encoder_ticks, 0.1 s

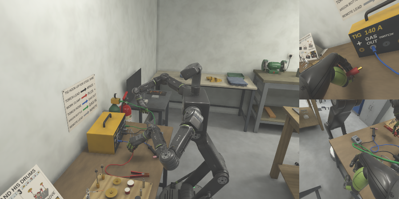R joints 106 48 -124 82 -53 88 94, 416 -321 116, -19 -38 -91, -47 85 -25, 15, tips 17 26 107, 17 69 108, 6 43 74, -10 40 66, -21 39 60. L joints 44 57 -65 135 12 -86 97, 442 203 82, 27 -14 -95, -90 -38 -21, 15, tips 15 -30 125, 21 -60 126, 4 -61 126, -13 -55 123, -27 -55 109. Torso joints 458. Base. Camera 177 1378 947, 11 -92 -38, -99 -13 1
3259,2595,635,2982,1449,3053,3114,15,17,26,107,17,69,108,6,43,74,-10,40,66,-21,39,60,2545,2697,1304,3584,2189,1073,3148,15,15,-30,125,21,-60,126,4,-61,126,-13,-55,123,-27,-55,109,458,0,0,2048

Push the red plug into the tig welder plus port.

3261,2597,635,2983,1450,3054,3115,15,17,25,106,17,69,108,6,43,74,-10,40,66,-21,39,60,2599,2581,1318,3529,2283,872,3249,0,17,-51,118,20,-48,122,5,-54,123,-12,-53,122,-27,-55,109,457,0,0,2048
